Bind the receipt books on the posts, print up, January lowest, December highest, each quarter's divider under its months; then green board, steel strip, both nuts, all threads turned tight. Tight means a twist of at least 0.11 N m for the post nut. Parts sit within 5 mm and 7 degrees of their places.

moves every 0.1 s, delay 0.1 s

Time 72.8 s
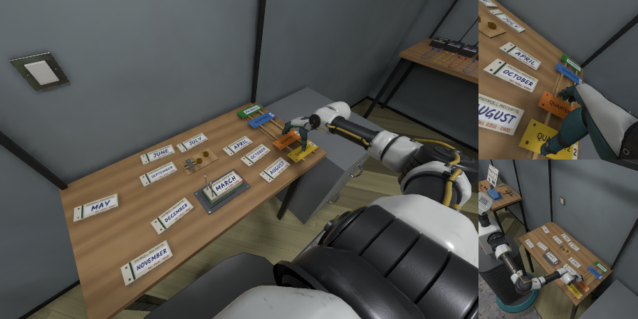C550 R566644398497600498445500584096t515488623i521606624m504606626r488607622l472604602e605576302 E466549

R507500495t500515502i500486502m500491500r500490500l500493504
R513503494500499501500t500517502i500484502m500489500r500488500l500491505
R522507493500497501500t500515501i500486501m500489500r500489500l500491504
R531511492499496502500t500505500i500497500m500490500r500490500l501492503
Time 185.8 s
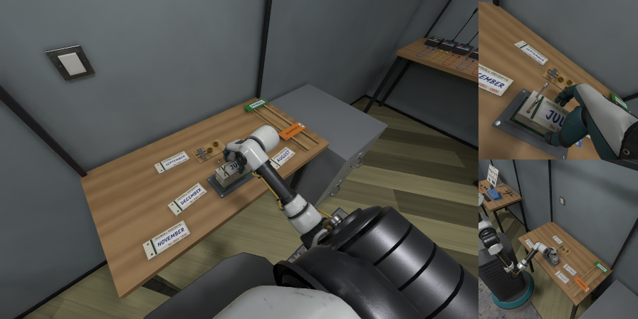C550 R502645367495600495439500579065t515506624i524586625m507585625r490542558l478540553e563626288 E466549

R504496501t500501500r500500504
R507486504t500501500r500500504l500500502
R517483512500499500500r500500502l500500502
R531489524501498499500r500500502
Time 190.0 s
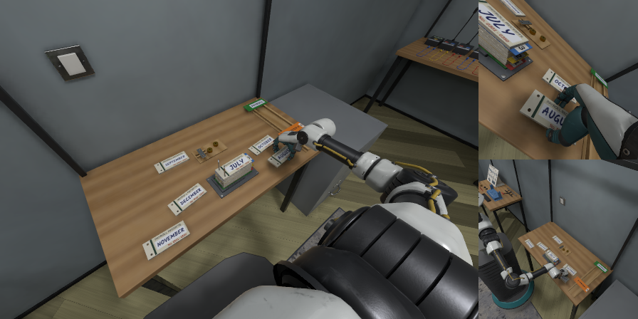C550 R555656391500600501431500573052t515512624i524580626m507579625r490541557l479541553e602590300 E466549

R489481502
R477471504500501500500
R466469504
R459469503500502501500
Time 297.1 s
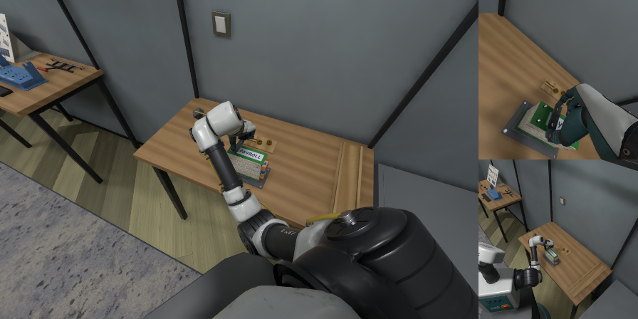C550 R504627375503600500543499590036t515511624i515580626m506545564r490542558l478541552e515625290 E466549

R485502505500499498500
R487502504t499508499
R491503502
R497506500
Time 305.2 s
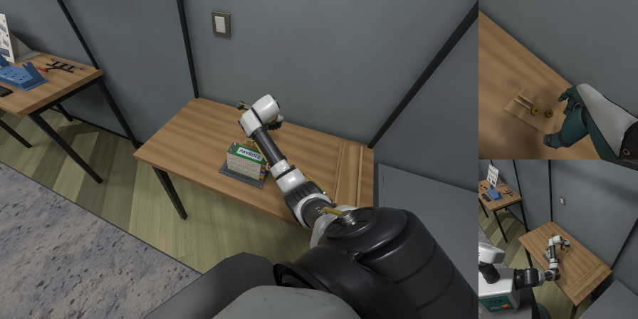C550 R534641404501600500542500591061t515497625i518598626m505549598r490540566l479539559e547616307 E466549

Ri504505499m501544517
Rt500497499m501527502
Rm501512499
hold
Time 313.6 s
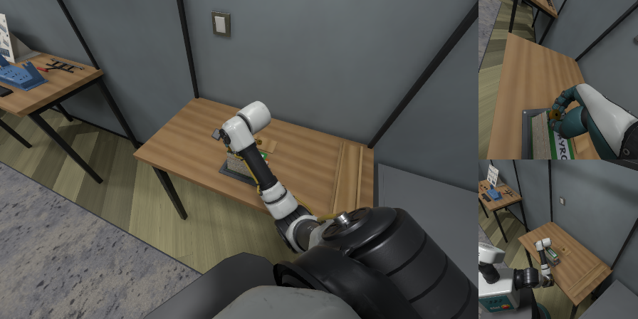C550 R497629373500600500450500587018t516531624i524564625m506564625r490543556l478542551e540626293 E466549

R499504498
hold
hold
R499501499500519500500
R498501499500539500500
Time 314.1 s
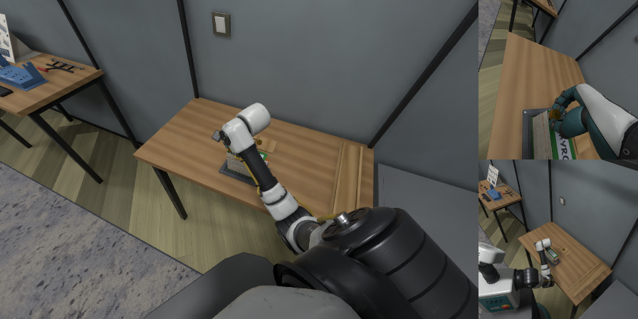C550 R497629373500600500451500587018t516531624i524564625m506563625r490543556l478542551e538626292 E466549

R497501498500551500500
R498501498500554499500
R498501498500556499500
R498501498500555499500t500509497i499496499
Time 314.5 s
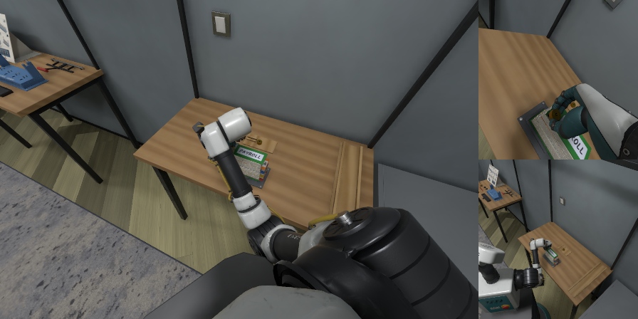C550 R497629373499600499518501598018t516531624i524564625m506564625r490543556l478542551e514626287 E466549

R499501498501541499500t500504499i499498500m500498499
R500501498501520499500t500499500i500501500m500501500
R501501498500489499500t501497500i500503500m500503500
R501501499499461500500t501496500i500504500m500504500
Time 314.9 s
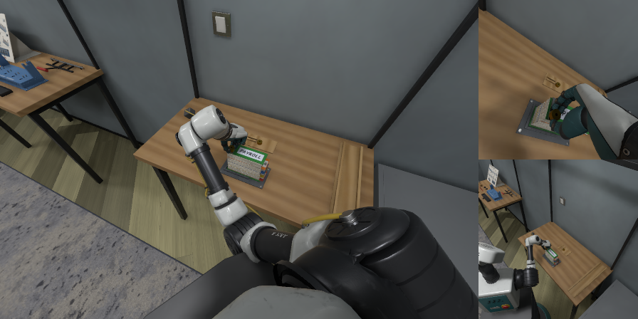C550 R497630373500600500559500581020t515530624i524565625m506565625r490543556l478542551e508624287 E466549

R501500499500446500500m500503500
R501499499501442500500t500497500i500501500r500499502l500499501
R499499499500443500500r500497503l500500503
R498500499500445501500r500497503
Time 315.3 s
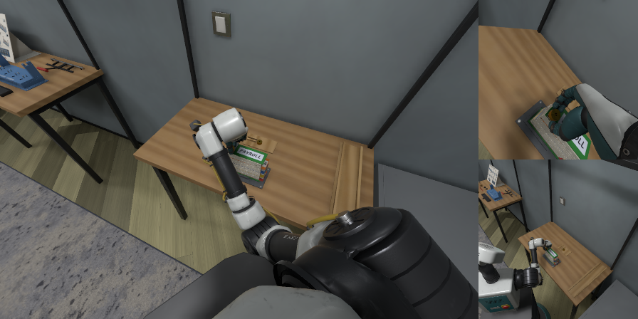C550 R497630373501600500492500600027t516526624i524568625m506568625r490542557l478541551e528628289 E466549

R498500499500447501500r500499505l500500503
R499500498499448501500i500501500r500500505l501497504
R499499499499447501500
R499500499499445501500l501498503
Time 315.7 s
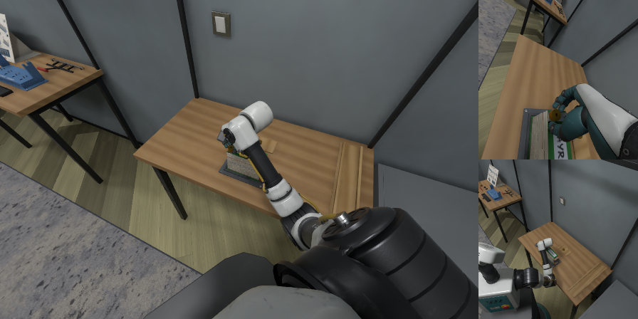C550 R497630373501600500427501568028t515526624i524568625m506568625r490540563l478540556e552620300 E466549

R499500499499442501500t500504500i500496500m500496500r500500503l500500503
R498499499499441501500
R498498499499445502500t500504500i500496500m500495500
R498498499500464502500t500501500i499500500m500499500
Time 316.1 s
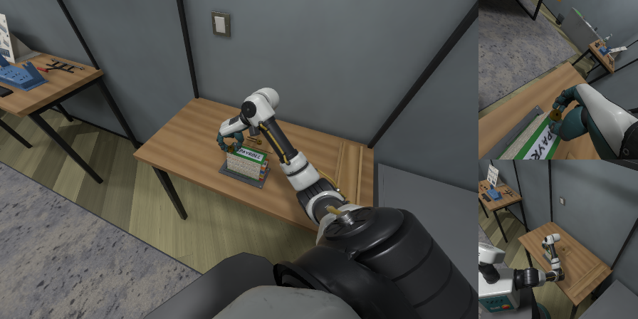C550 R496630373501600500400501495022t516529624i524565625m506565625r490540566l478539559e551611312 E466549

R499499498500491501500t500506498i499498499m500498499r500501499l501500499
R501500498500523499500t500510497i499496499m500497498r500500497l501500497
R501501498500546499500t501512497
R500500497501557500500i500496499m500497499r500500497l501500497
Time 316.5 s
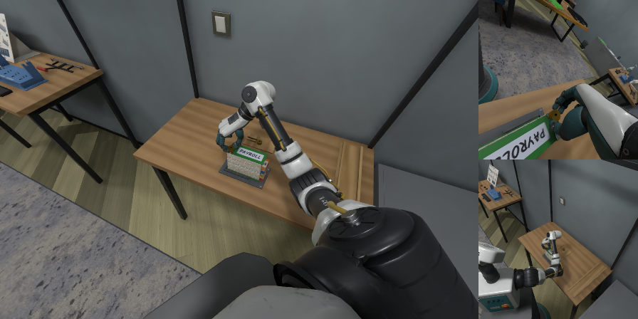C550 R497630373501600499400501495019t514530624i523564625m507563624r490540564l479539558e555612309 E466549

R500500497501558500500r500500497l501500498
R499500498501556500500i499495499m499495499r500500497l500500498
R498500498501554500500t502508498r500500497l500500498
R498500498501553500500r500500497l500500498
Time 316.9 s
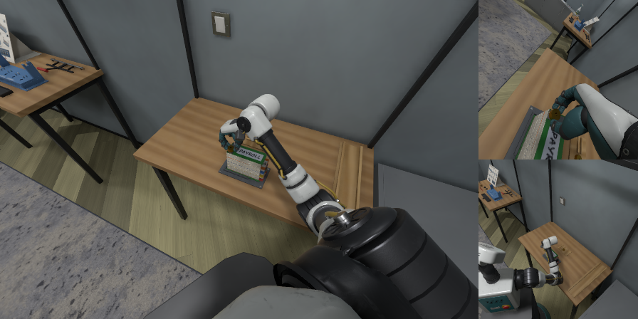C550 R497630373500600499425500566018t515531624i524564625m506563625r491540561l479539555e549622297 E466549

R499500498500553499500
R499500498500553499500m500497499r500501498l500501498
R499500498500555499500
R499500497501557499500
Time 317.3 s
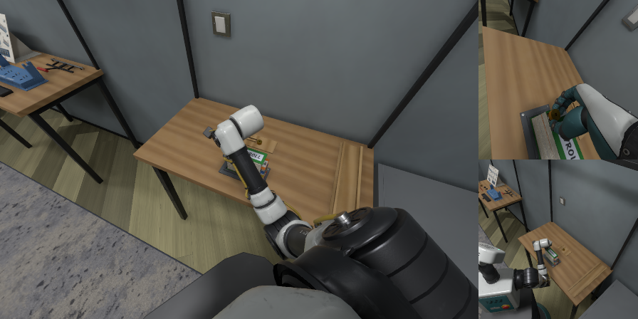C550 R497630373499600499488501599018t515530624i523564625m506562624r491540558l479540553e523627288 E466549

R499500497501559498500r499501499l500501499
R498500497501550498500t501505498i500497499m500499499r500501499
R499500498500531499500t500501500i500499500m500499500r500499500l500500501
R500500498500503499500t500498500i500502500m500502500r500499501l500499501
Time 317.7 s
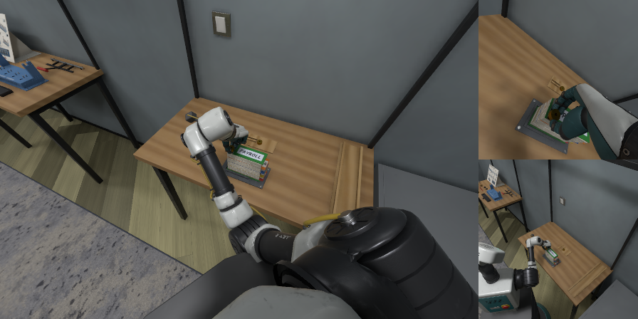C550 R497630373500600500557500582018t515530624i524564625m506563624r490541557l478541552e508623288 E466549

R500500499500471500500t500496500i500504500m500504500
R500500499500450500500
R500500499500442500500m500503500r500500501l501500501
R499500499500443500500m500502500r500500503l500500503
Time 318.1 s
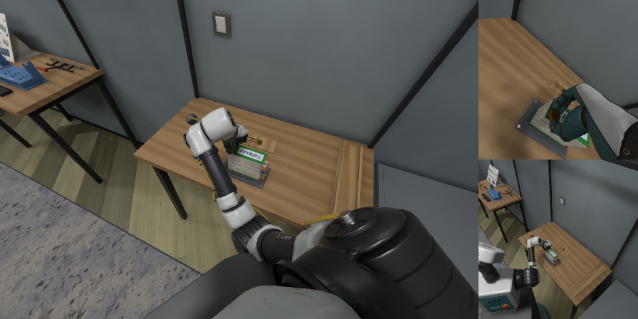C550 R498630373500600499519500598026t514526624i524567625m506566625r490540558l478540553e520627287 E466549

R498500499500444500500r500499504
R498500499500446500500l500500503
R498499498500447501500t501499501m500501501r500500502l500500503
R499499498499447501500r500500502l500500502
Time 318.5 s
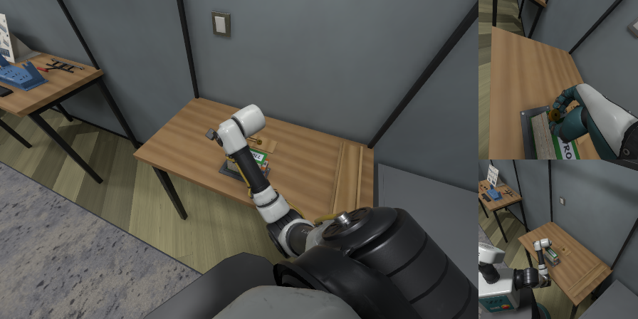C550 R497630373502600500447501585027t514526624i524568625m506568625r490539562l478540556e545624295 E466549

R499500498499445501500i500501500r500500502l500500502
R499500499499443501500t500503500i500498500m501498500r500501503l501499502
R498499499499440501500t500506500i500496500m501495500
R498499499499440502500m500495500
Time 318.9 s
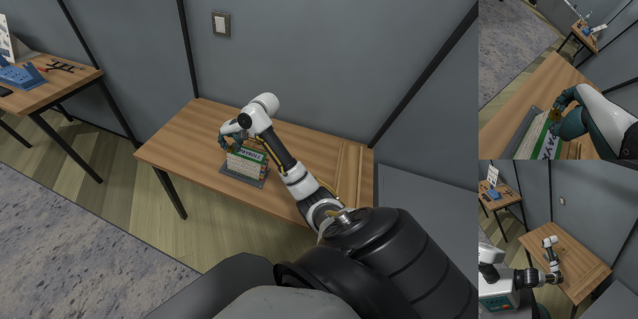C550 R497630373502600500403502524026t515526625i524567625m506568625r490540565l478539559e554613308 E466549

R498499498500455502500t500501500i500498500m500498500
R499499498t500505499i500499500m500498499
R500499498500511500500t501509497i499497499m500497498r500500497l500500498
R501500498500538500500t501512497i499496499m500496498l501500497
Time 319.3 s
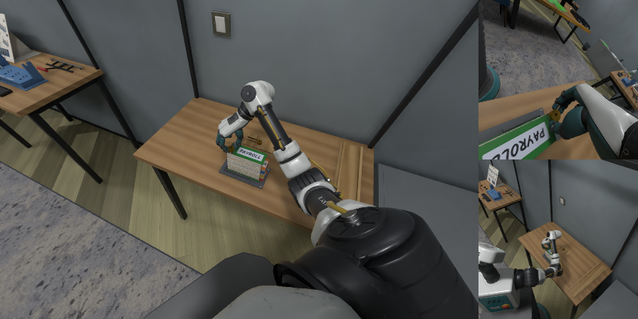C550 R497630373500600500403500476020t515529625i524564625m507563625r490540566l479539559e551610313 E466549

R501500497500554500500t501509497m500498499
R500500497501559500500t501509497m500497499r500500497l501501497
R498500498501558500500t502509498i499495499m499496499
R498500498501555500500m499495498r500500497l500500498
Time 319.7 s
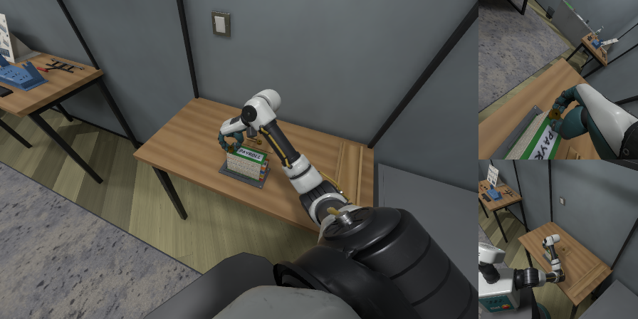C550 R497630373500600500411500545018t514531624i523565625m507564625r491540562l479540556e555618301 E466549

R498500498500553500500r499500497l500500498
R499500498500552499500t502511497i500494498l500500498
R499500498501552499500
R498500498501554499500m500496499r500501498l500501498
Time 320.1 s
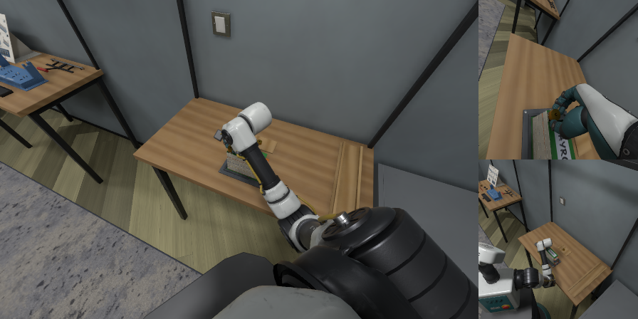C550 R497630373499600499464501593017t514531624i524564625m506562624r490540558l479540553e532627290 E466549

R498500497500556499500
R498500497500558498500
R498500497500556498500t502508498i499496499m500498499
R498500498501539498500t501503500i500499500m500499500
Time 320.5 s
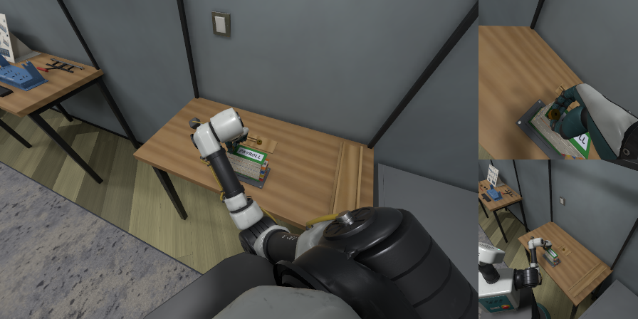C550 R497630373500600499539501592017t514531624i524564625m506562624r490541557l478541552e510625287 E466549

R499500498501515499500t500499500i500501500m500501500r500500501l500500501
R500500498500483500500t500497500i500503500m500503500
R500500499499457500500t500496500i500504500m500504500
R500500499500445500500
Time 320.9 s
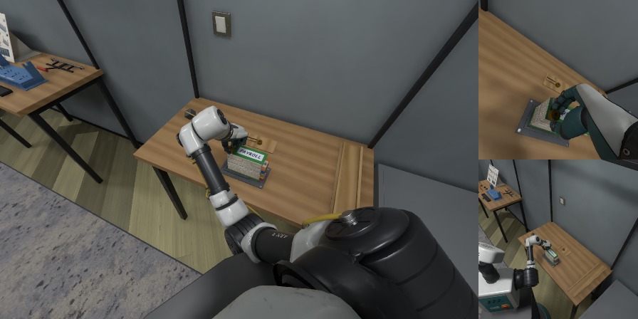C550 R497630373500600500545500590021t514529624i524566625m506564624r490541558l478541552e513626286 E466549

R499500499500443500500t501497500i500501500m500502500r500500502l501499502
R499500499500444500500i499500500m500502500r500498503l501498503
R499500499500446500500i499500500r500499506l501498503
R499500499500447501500m501501501l501498503
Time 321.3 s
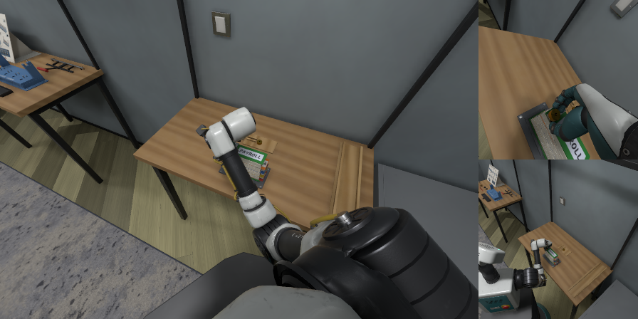C550 R497630373501600500469500595027t514525624i524568625m506567624r490540560l479539555e536627292 E466549

R498500498499447501500i500501500l500500502
R498500498499447501500r500500502l500500502
R499500499499444500500r500500502
R499500500499442501500t501505500i500496500m500495500l500501502
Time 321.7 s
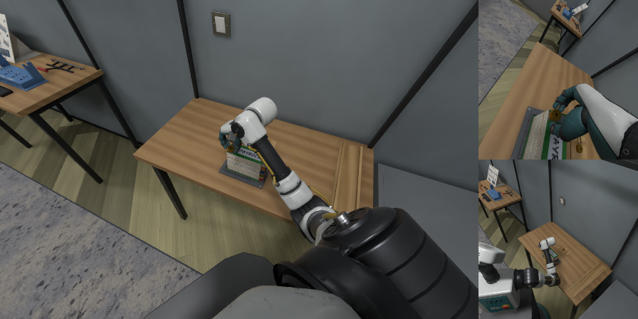C550 R497630373501600500413501549028t514525624i524569625m507568625r490540564l479538558e555617303 E466549

R499500500499441501500
R499499499499448501500i500496500m500495500
R499499498499470501500t500501500i500501500m500499500
R499499498t500505499i500499500m500498499r500501499l500500499
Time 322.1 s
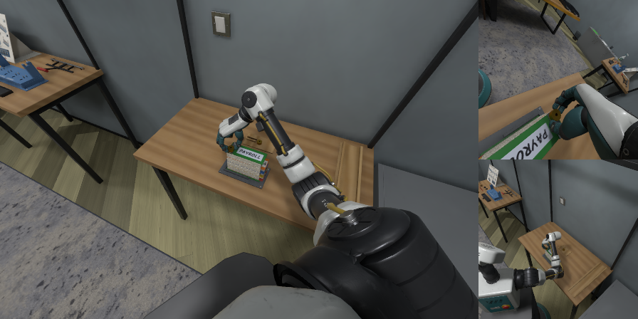C550 R497630373501600500403501478021t516529625i524565625m507564626r490540566l479539559e549610314 E466549

R500500498500499500500t500510497i499497499m499497498r500500497l500500497
Rt500508498i499497499l501500497
R499500498500501500500t500508498i500497499m500496499r500500497
R499500498500519500500r500500497l501501498
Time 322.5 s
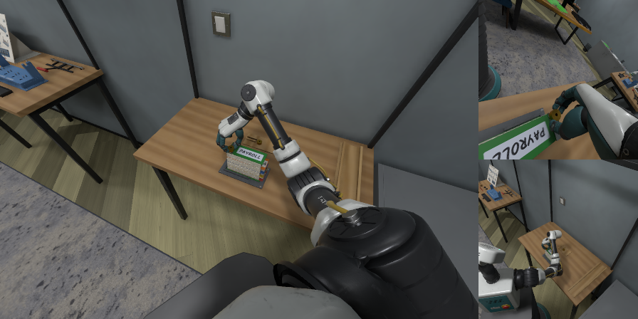C550 R497630373500600500403500474019t515530624i523564625m506563625r490540563l479539557e548610314 E466549

R499500498501541500500t501508498i500497500l500500498
R500500498501555500500t501510497m500495498r500500497l500500498
R500500498501558500500t502511497i499496499r500500497l500500498
R499500498500556500500l500501498
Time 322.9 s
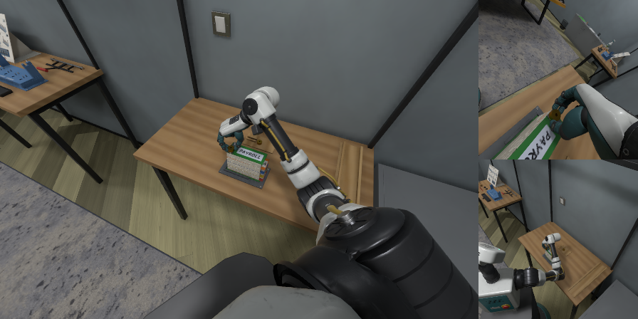C550 R497630373500600500404500529018t515530624i524564625m507563625r491540560l479540554e556616304 E466549

R498500498500554500500m499494497r500501498l500501498
R498500498501552499500m499494498l500501498
R499500498501552499500
R499500498500553499500r499501499l500501499
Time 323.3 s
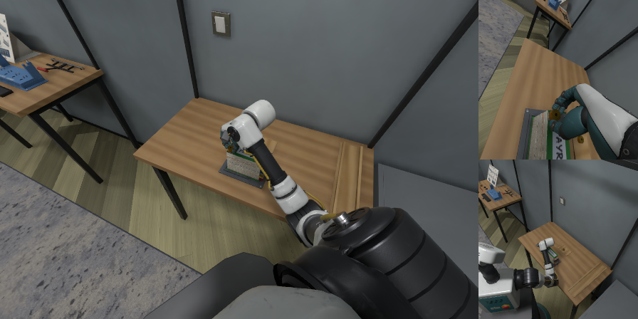C550 R497630373499600500449500586018t515530624i524563625m506562625r491541558l478541552e538626292 E466549

R499500499500554499500
R499500498500555498500
R499500498500557498500r500501499
R498500498500554498500t500508498i500497499m500497498
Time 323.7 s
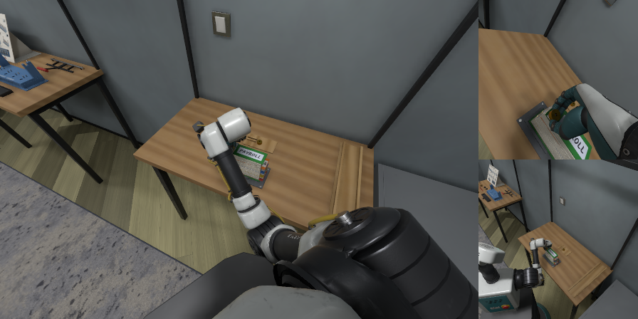C550 R497630373499600500522500598018t516530624i524563625m506562625r490541557l478542551e514626287 E466549

R499500498500537499500t500502500i500499500m500499500
R499500498500512499500t500499500i500502500m500501500r500499501
R500500498500480499500t501497500i500504500m500503500
R500501498499455500500t501497500i500504500m500504500
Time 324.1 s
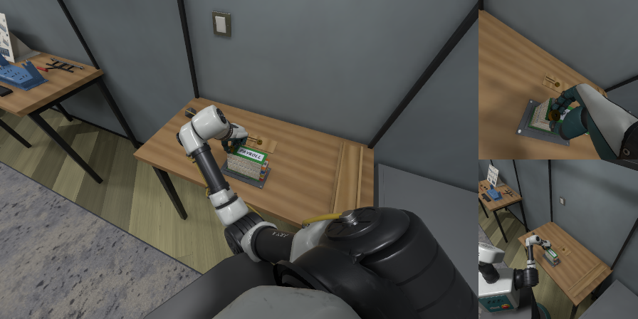C550 R497630373500600500557500582021t515528625i524564625m506563625r490541557l478542551e509624287 E466549

R501500498500443500500i500502500
R500500499500443500500i500501500m500504500r500500502l500499502
R499500499500444500500i500501500r500498503l501498503
R498501499500446500500l501498503
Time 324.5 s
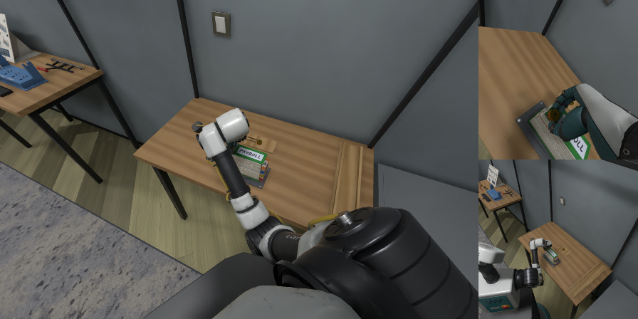C550 R497630374501600500486500599027t516526625i524567625m506567625r490541558l478541552e530627290 E466549

R498500499499447501500r500499503l501498503
R498500498499447501500r500501505l501498503
R499500498499446501500t499500500
R499501498499443501500l500500502
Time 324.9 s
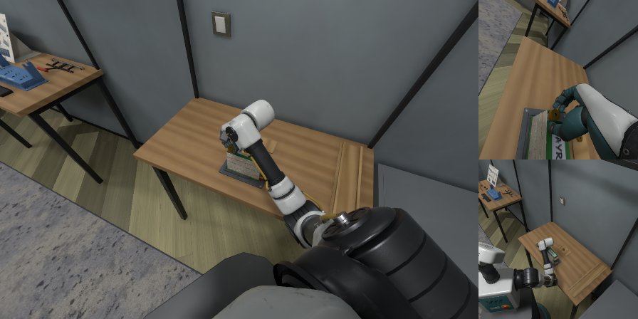C550 R497630373501600500423501564028t516525625i524568625m506569625r490540563l479538556e553619300 E466549

R499500500499440501500t500506500i500496500m500495500r500500502l500501503
R499499500499440501500t500506500
R498498499499450501500
R498499498500471501500t500501499i499500500m501500500
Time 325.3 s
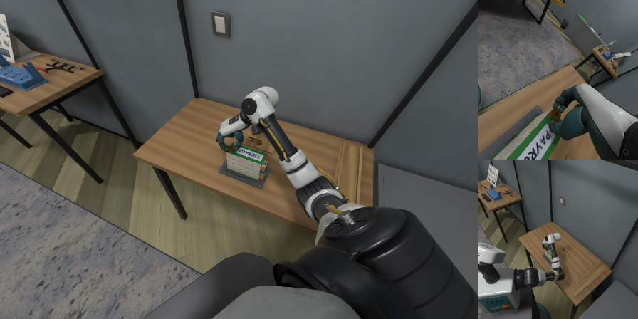C550 R497630374501600500401501490021t515530625i524566625m506565625r490540566l479539559e550610313 E466549

R500500497500501500500t500506498i499499500m500499499r500501499l500500499
R501500497500531500500t501510497i499497499m500498499r500500497l500500497
R501500497500550500500t501511497m500497498l501500497
R500500497501558500500i500496499m500497499r500500497
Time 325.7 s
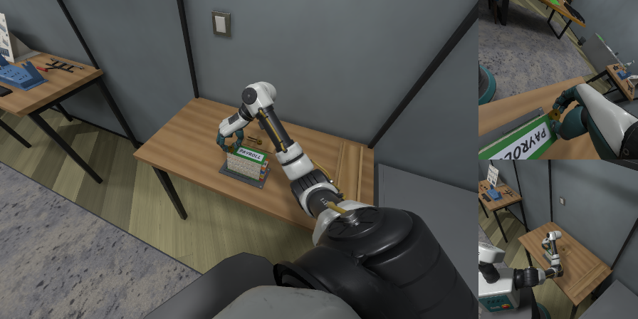C550 R497630373501600500400501501019t514531624i523565625m506564625r490540564l479539558e556613308 E466549

R499500498501558500500t502510498i500495499m500495499r500500497l501501498
R498500498501556500500t502509498l500500498
R498500498501553500500i499494499r500500497l500500498
R498500498501552500500t503510497r500500497l500500498
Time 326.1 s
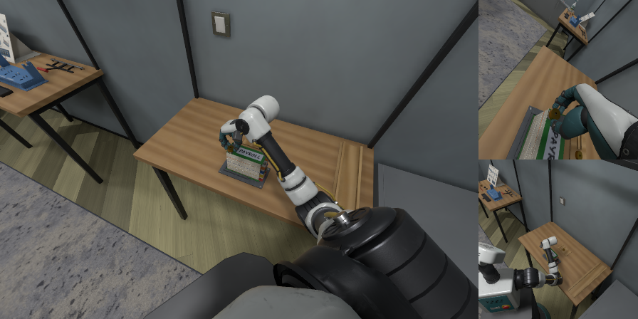C550 R497630373500600500430500571018t514531624i524565625m506563625r490540561l479539555e547623296 E466549

R499500498500553499500
R499500498500554499500m500497498r500501498l500501498
R498500498500555499500
R498500498501558499500
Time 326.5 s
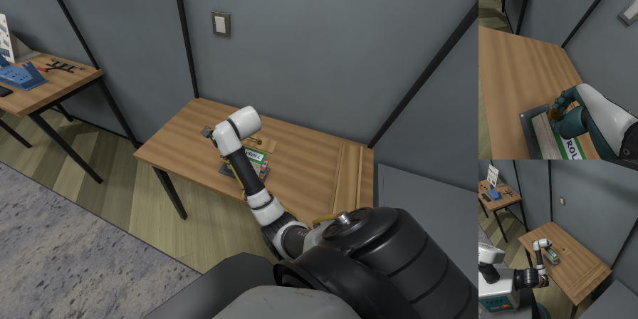C550 R497630373499600499494501600017t514531624i524564625m506562624r491540558l479540553e521627287 E466549

R498500498501558498500t502510498m500499500r499501499l500501499
R498500498501545498500t501504499i500498499
R499500498500524499500t500499500i500501500m500501500r500499500l500500501
R500500499500493500500t501498500i500503500m500502500r501499501l500499501
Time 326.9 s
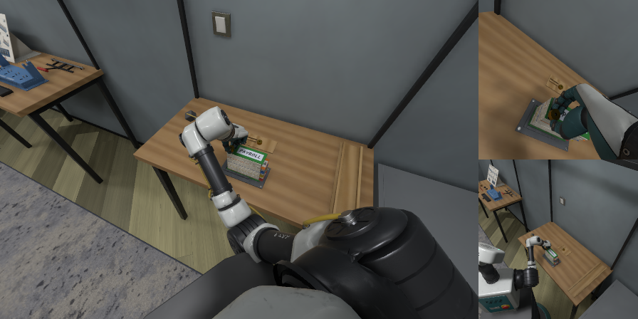C550 R497630373500600500558500581018t513530624i524564625m506562624r490541557l478541552e508623288 E466549

R500500499500464500500t501496500i500504500m500504500
R500500499500447500500
R500500499500443500500m500502500
R499500499500443500500m500501500r499499502l501499502
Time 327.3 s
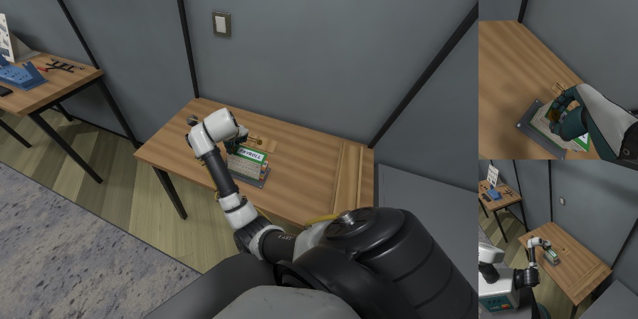C550 R497630373500600499513501599026t514526624i524568625m506566624r491540558l478540553e521627287 E466549

R499500499500445500500
R499500499500447500500m500502501r500499503l501499503
R499500499500447501500t501499500r500501504l500500502
R498500498499448501500r500501504l500500502
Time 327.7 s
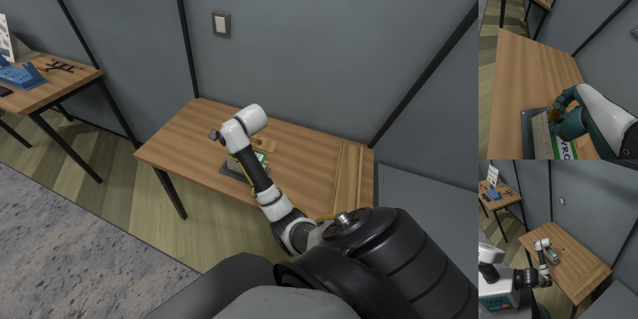C550 R497630374501600500442501581027t514526624i524568625m506567625r491539561l479539555e547623296 E466549

R499500498499445501500m500501500r500501503l500500502
R499500499499442501500t500505500i500496500m500495500r500500503l500500504
R499500500499440501500t500505500l500500503
R498499500499444501500i500495500m500495500
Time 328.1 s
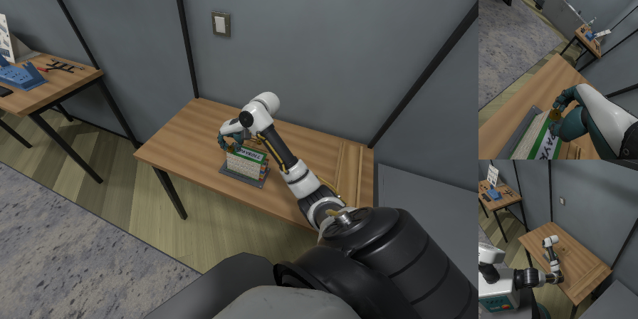C550 R497630373501600500402501517024t515527624i524567625m506566625r491540565l479539559e554613309 E466549

R498499499499462501500t500501500i499500500m500500499
R499499498t500504499i499498499m500499499r499500499l500500499
Rt501509497i499497498m500497498r500500497l501500497
R501500498500500500500t501511497i500496499
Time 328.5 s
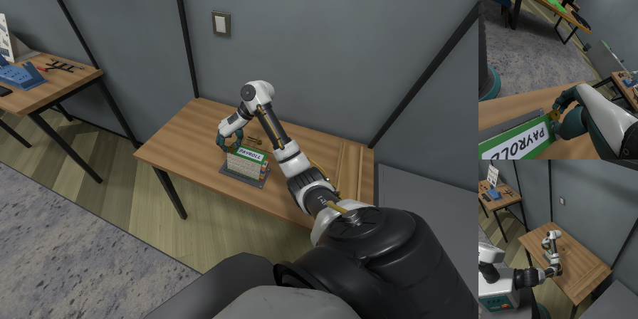C550 R497630373500600500403500474020t515529624i523565625m506564625r490540565l479539559e549610314 E466549

R500500498i500495499m500495499r500500497
Rr500500497l501500497
R500500498500513500500i499495499
R500500498501535499500r500500497
